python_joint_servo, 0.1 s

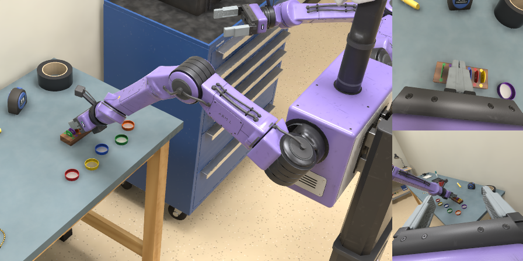R joints 152 86 31 133 -41 -6 138, 502 -162 322, 66 75 -7, 75 -66 0, 94. L joints 114 0 4 72 25 7 149, 749 218 46, 74 -2 -67, -3 -100 0, 1. Torso joints 753. Camera -290 1329 1305, 38 -67 -64, -83 -55 9
right.servo_j([2.647, 1.506, 0.545, 2.326, -0.710, -0.105, 2.403])
right.gripper.move(0.094)
left.servo_j([1.996, -0.001, 0.069, 1.248, 0.443, 0.116, 2.597])
left.gripper.move(0.001)
torso.move(0.753)

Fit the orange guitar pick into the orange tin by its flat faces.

left.servo_j([2.001, -0.002, 0.069, 1.253, 0.444, 0.115, 2.597])
left.gripper.move(0.000)
